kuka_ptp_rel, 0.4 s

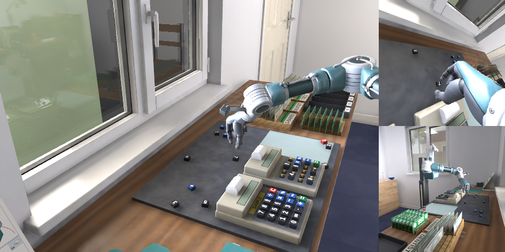R joints 99 59 -107 101 55 -76 89, 590 -314 863, -1 1 -100, 76 -65 -1, 17, tips 15 25 124, 15 70 125, 6 43 74, -10 40 66, -21 39 59. Torso joints 596. Base. Camera 224 684 1413, 43 -80 -42, -88 -47 -1

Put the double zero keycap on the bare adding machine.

PTP_REL {A1 -4.46, A2 -10.93, A3 1.04, A4 -25.88, A5 15.66, A6 24.45, A7 -40.99}
GRIP(16.9)
SET_torso({t1 -7.6})
